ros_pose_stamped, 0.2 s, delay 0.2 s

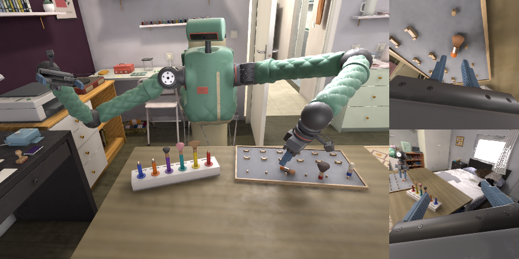R 666 -549 351, 74 67 -7, 64 -67 37, 110. L 772 240 55, -24 -25 -94, 71 -71 1, 33. Base. Camera 1467 -62 555, -89 -3 -46, -1 100 -5
right_pose: {position: {x: 0.6655, y: -0.5487, z: 0.3507}, orientation: {x: -0.621, y: -0.386, z: -0.671, w: 0.121}}
right_gripper: {position: 0.1100}
left_pose: {position: {x: 0.7724, y: 0.2396, z: 0.0553}, orientation: {x: 0.910, y: 0.376, z: -0.160, w: 0.072}}
left_gripper: {position: 0.0330}
base: {forward: 0.0000, left: 0.0000, turn_left: 0.000}

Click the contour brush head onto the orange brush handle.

right_pose: {position: {x: 0.6654, y: -0.5485, z: 0.3509}, orientation: {x: -0.621, y: -0.386, z: -0.671, w: 0.121}}
left_pose: {position: {x: 0.7712, y: 0.2381, z: 0.0553}, orientation: {x: 0.904, y: 0.384, z: -0.174, w: 0.073}}
base: {forward: 0.0000, left: 0.0001, turn_left: 0.000}
